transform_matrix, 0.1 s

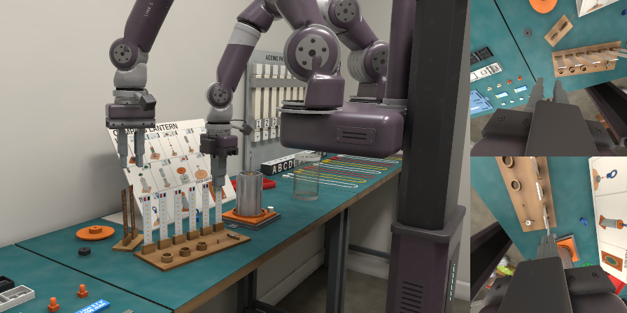R 348 101 142, -1 0 -100, 98 -18 -1, 0. L 393 355 227, 1 0 -100, -50 -87 0, 23. Base. Camera -304 978 407, 56 -81 -18, -82 -57 2
right matrix: 0.175 0.985 -0.011 0.348 0.985 -0.175 -0.001 0.101 -0.003 -0.011 -1.000 0.142; gripper: 0.000
left matrix: 0.865 -0.501 0.005 0.393 -0.501 -0.865 0.001 0.355 0.004 -0.004 -1.000 0.227; gripper: 0.023
base: 0.000 0.000 0.000

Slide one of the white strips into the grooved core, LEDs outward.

right matrix: 0.175 0.985 -0.010 0.348 0.985 -0.175 -0.001 0.101 -0.003 -0.010 -1.000 0.150
left matrix: 0.865 -0.501 0.006 0.393 -0.501 -0.865 0.002 0.355 0.004 -0.005 -1.000 0.227
